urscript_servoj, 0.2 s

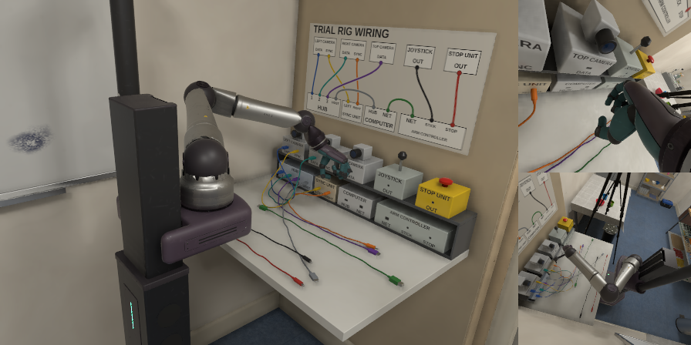R joints -61 74 -79 97 58 40 18, 598 21 155, -4 -10 -99, 72 -69 4, 13, tips 17 27 107, 17 67 108, 6 44 74, -10 40 66, -21 39 60. Torso joints 723. Base. Camera -447 -806 683, 60 71 -36, 77 -64 4
servoj([-1.0568, 1.2936, -1.3769, 1.6900, 1.0142, 0.7049, 0.3173])
rq_move(220)
set_thumb([0.017, 0.027, 0.107])
set_index([0.017, 0.067, 0.108])
set_middle([0.006, 0.044, 0.074])
set_ring([-0.010, 0.040, 0.066])
set_little([-0.021, 0.039, 0.060])
set_torso([0.723])
set_base([0.000, 0.000, 0.0000])

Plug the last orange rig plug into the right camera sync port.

servoj([-1.0686, 1.3935, -1.4396, 1.6917, 1.0003, 0.7689, 0.5644])
set_torso([0.722])
